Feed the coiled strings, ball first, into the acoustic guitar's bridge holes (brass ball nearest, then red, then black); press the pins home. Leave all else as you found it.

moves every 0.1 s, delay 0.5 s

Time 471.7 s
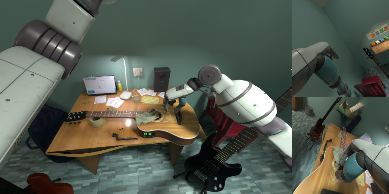C540 R531610350497600501401497516013t522534653i523581655m509555593e636601279 L552480377546587518419550469081t522511653i522373654m509446593e434525324 E494540

R491521507 L474551492495499503500t500491501i500510501
R491520507t500504500i501496500 L473550493495500503500t500489501i500510501
R492520506t500503500i500496500 L474550492494500503500t500489500i500509499
R493520506t500503500i500496500 L476550490494500503500i500509499e469532493
R493520506t500503500i500496500 L477549490494499504500t500497499i500510500e469530491
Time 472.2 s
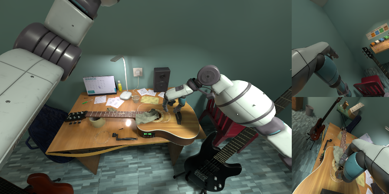C540 R530612350496600501401496516012t522535653i523580655m509555593e635601279 L549485376545588517419548468083t522513652i522373654m509446593e432527324 E494540

R493519506t499503500i500496500 L475549491494499504500t499499498i499510500
R495513504t499503500i500496500 L475549492494500503500t499495500i499510500
Rt500504500i501496500 L475549492494500503500t500492500i500511500
Rt500504500i500495500 L476549491495500504500t500490500i500511500
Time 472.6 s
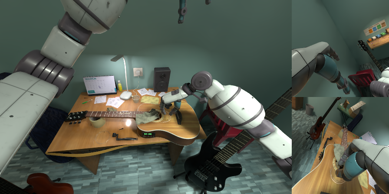C540 R528619352497600500401497515006t522539653i524576655m509555593e632605279 L540503373543590512418544464066t522502655i522385655m509446593e421542322 E494540

Rt500504500i500495500 L476549491495499504500t500490500i501511500
Rt500504500 L476550491494499504500t500490500i501510500e474526484
Rt500504500i500497500 L476550492494499503500t500490500i501506500e474525482
Rt500504500 L476549492494500503500t500490500i500504500
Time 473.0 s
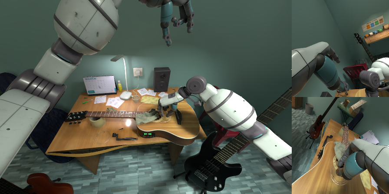C540 R525626355497600500401497515000t521543653i524571655m509555593e629608280 L529525368539592505416537460052t521495653i521399655m509446593e409555318 E494540

Rt500501499i500497499 L475549492494500503500t500489500
Rt501510497i502488496m500500498 L475550491494499504500t500501500i500502500
Rt500504499i501494499m500499496 L476550491495499504500t501495499i501508499m500500498
L476549491495500504500t500499500i500501500m499500500
